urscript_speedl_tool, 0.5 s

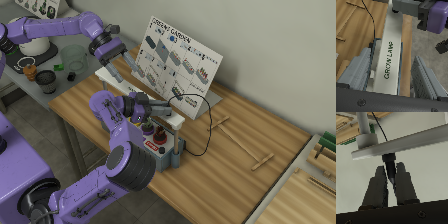R -9 837 799, 89 35 29, -31 -1 95, 17. L -142 797 928, 60 60 -53, -67 1 -75, 64. Base. Camera 1133, 0 73 68, 100 0 0

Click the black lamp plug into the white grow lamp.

speedl(in_tool([-0.021, -0.001, -0.048, 0.00, 0.00, 0.00]), a=5) # right
rq_move(178) # right
speedl(in_tool([0.000, 0.000, 0.000, 0.00, 0.00, 0.00]), a=5) # left
rq_move(82) # left
set_base([0.000, 0.000, 0.000])
